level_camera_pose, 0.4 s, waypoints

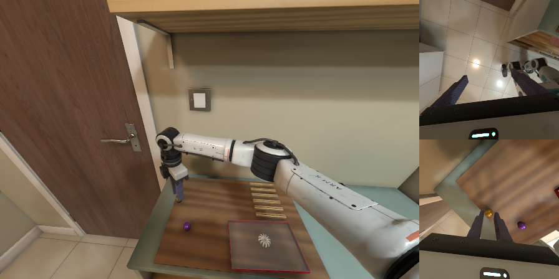R -128 477 384, 0 100 0, 62 0 -79, 30. L -445 334 -47, 0 100 0, 93 0 36, 128. Base. Head -21 30. Camera 529, 0 50 87, 100 0 0
R468619346500600500562500421030 L389583238500600500593500536128 B500500500 E500500

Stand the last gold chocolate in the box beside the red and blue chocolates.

R468622346500600500562500421027
